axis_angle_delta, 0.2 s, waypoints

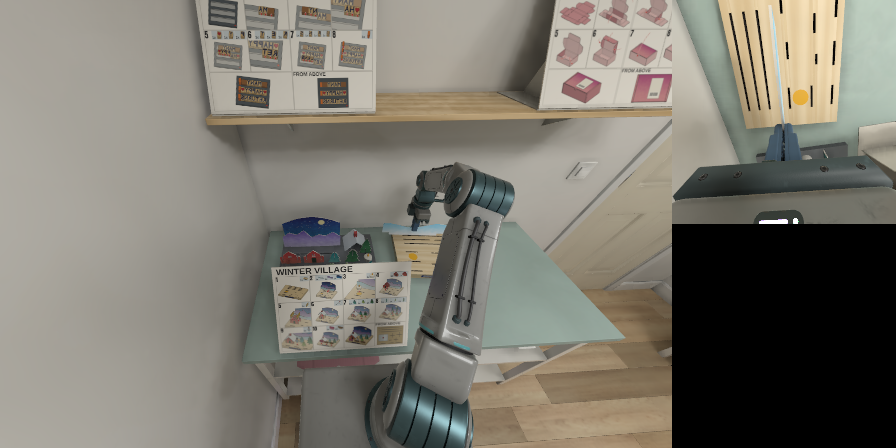R 659 -211 165, 0 0 -100, -100 9 0, 2. Base. Head -3 43. Camera 6 146 810, 73 -4 -68, -5 -100 0

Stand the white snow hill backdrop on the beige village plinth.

position: 1.4 -5.6 -0.4; rotation: -0.09 -0.69 -0.72 0.8; gripper: 0.0
base: 0.0 0.0 0.0
